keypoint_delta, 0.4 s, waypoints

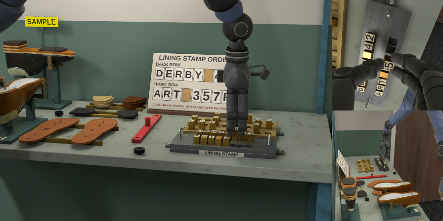R 182 415 1415, 1 100 5, -4 5 -100, 11, tips 0 -17 176, 15 15 177, -15 18 179. Base. Camera 1294, 0 25 97, 100 1 0

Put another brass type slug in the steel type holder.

R500512500500500489501499511t500505498i500499499m500492497 B500500500
